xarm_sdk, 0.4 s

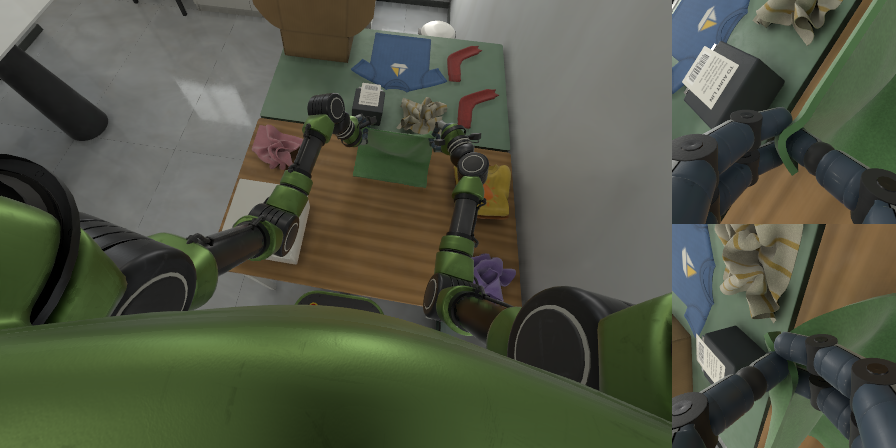R 712 -227 162, 67 19 -72, -66 -30 -69, 0, tips 0 -5 144, 12 3 146, -12 5 147. L 711 6 160, 71 -33 -62, -70 -45 -56, 0, tips 0 7 145, 12 -4 147, -12 -4 147. Base. Camera 89 8 871, 35 5 -93, 15 -99 0
right.set_servo_cartesian([712.4, -227.5, 162.2, -135.9, -4.5, -69.9])
right.set_gripper_position(0)
right.move_thumb(0.0, -4.6, 143.9)
right.move_index(11.5, 3.3, 146.1)
right.move_middle(-11.5, 4.8, 147.1)
left.set_servo_cartesian([710.9, 6.0, 160.4, -137.9, -33.3, -83.7])
left.set_gripper_position(0)
left.move_thumb(0.0, 6.8, 145.3)
left.move_index(11.5, -4.0, 147.0)
left.move_middle(-11.5, -4.4, 147.3)
base.move(0.0, 0.0, 0.0)

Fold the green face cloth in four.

right.set_servo_cartesian([729.0, -230.5, 149.0, -135.9, -4.4, -69.9])
right.move_thumb(0.0, 24.6, 124.7)
right.move_index(11.5, -20.3, 132.4)
right.move_middle(-11.5, -21.4, 131.1)
left.set_servo_cartesian([733.1, 3.3, 147.7, -137.8, -33.3, -83.7])
left.set_gripper_position(2)
left.move_thumb(0.0, -25.4, 124.5)
left.move_index(11.5, 21.1, 132.0)
left.move_middle(-11.5, 21.5, 132.0)
base.move(-0.1, -0.1, 0.0)
